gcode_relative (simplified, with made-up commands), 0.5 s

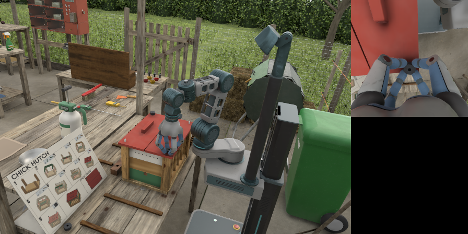R 324 276 261, 0 0 -100, -65 76 0, 23, tips 0 -22 156, 22 0 156, 0 21 156, -21 0 156. Base. Camera 6 1245 950, 26 -85 -45, -94 -33 8

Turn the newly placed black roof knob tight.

G91 G1 X-0.7 Y0.0 Z0.9 A0.3 B0.0 C-58.1 S8.8
